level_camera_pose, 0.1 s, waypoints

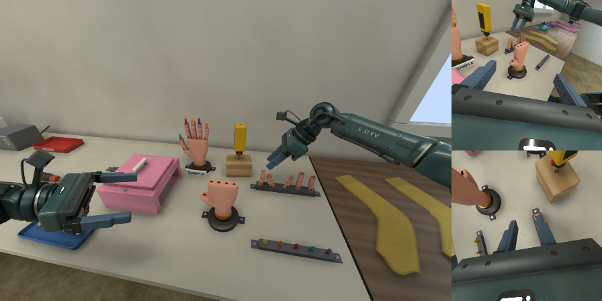R 153 333 461, -56 82 12, 27 4 96, 36. L -212 277 260, 92 22 32, 32 0 -95, 110. Base. Camera 476, 0 53 85, 100 0 0
R538583365444582512527504596036 L447569315592522532532500405110 B500500500

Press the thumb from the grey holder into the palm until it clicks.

R540589370443582509517501599036 L447569315592523532532500405110
